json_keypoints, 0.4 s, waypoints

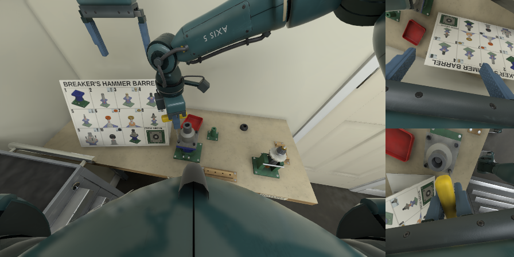R 399 57 228, 0 0 -100, -96 -30 0, 17. L 499 185 407, 0 0 -100, 0 100 0, 110. Base. Head 0 50. Camera 107 1 545, 64 0 -77, 0 -100 0
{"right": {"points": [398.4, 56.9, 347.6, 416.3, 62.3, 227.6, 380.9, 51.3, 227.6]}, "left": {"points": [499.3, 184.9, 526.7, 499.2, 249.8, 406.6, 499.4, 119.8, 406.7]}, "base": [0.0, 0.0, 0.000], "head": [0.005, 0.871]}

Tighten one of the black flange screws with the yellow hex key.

{"right": {"points": [397.5, 58.2, 351.6, 404.2, 65.3, 231.5, 393.0, 48.3, 231.6]}, "left": {"points": [498.9, 184.6, 526.8, 498.9, 249.6, 406.8, 499.1, 119.6, 406.8]}, "base": [0.6, 0.3, 0.000], "head": [0.004, 0.869]}
